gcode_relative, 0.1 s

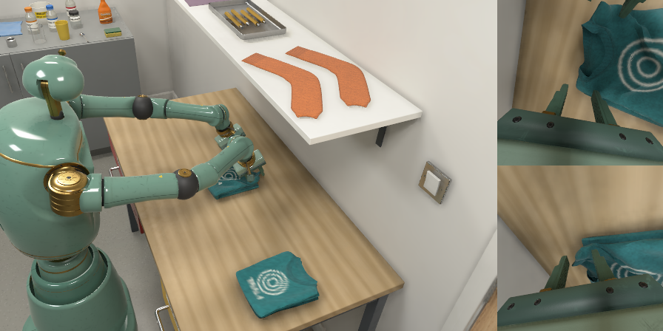R 738 -78 57, 41 20 -89, -91 8 -40, 44. L 736 69 56, 41 -17 -90, -91 -8 -40, 44. Base. Camera 153 -1245 1142, 34 71 -62, 91 -40 3

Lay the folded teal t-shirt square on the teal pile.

T1 G91 G1 X-1.2 Y-0.8 Z6.9
T2 G91 G1 X-0.9 Y0.7 Z6.8
